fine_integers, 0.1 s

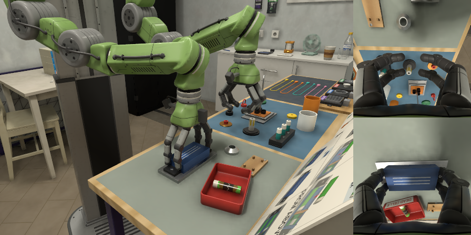R 492 115 36, 0 0 -100, -30 96 0, 107, tips 18 -63 148, 18 60 147, -18 60 147, -18 -62 147. L 460 324 101, 0 0 -100, -96 -29 0, 28, tips 18 22 130, 18 -21 130, -18 -21 131, -18 21 130. Base. Camera 972 -197 386, -80 46 -40, 51 86 -2
49239,11452,3599,4707,-31046,-3,10722,1840,-6276,14755,1842,6045,14735,-1842,6046,14732,-1842,-6246,14700,45994,32449,10057,-25254,18658,-13,2785,1841,2238,13041,1842,-2147,13023,-1842,-2144,13076,-1842,2126,13030,0,0,0

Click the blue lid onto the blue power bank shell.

49328,11460,3700,4696,-31067,7,10893,1840,-6476,14755,1842,6065,14730,-1842,6066,14727,-1842,-6446,14700,45986,32431,10474,-25266,18670,-23,5367,1841,3538,13541,1842,-3647,13623,-1842,-3644,13576,-1842,3626,13631,5,-6,-2
